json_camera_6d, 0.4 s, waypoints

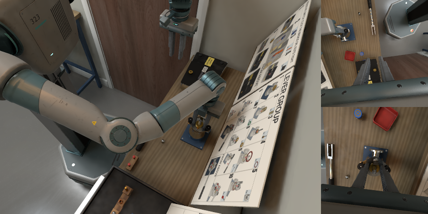R 171 69 905, 0 56 83, 88 39 -26, 37. L 64 -215 852, 0 56 83, -88 -39 27, 28. Base. Camera 903, 0 -56 -83
{"right": {"position": [0.171, 0.069, 0.905], "rotation": [0.474, -0.732, 0.490, 0.881, 0.394, -0.263], "gripper": 0.037}, "left": {"position": [0.064, -0.215, 0.852], "rotation": [-0.477, 0.727, -0.494, -0.879, -0.394, 0.268], "gripper": 0.028}, "base": [0.000, 0.000, 0.000]}

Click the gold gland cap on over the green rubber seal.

{"right": {"position": [0.170, 0.059, 0.888], "rotation": [0.473, -0.733, 0.489, 0.881, 0.393, -0.262], "gripper": 0.037}, "left": {"position": [0.058, -0.197, 0.860], "rotation": [-0.477, 0.728, -0.493, -0.879, -0.394, 0.268], "gripper": 0.028}, "base": [0.000, 0.000, 0.000]}
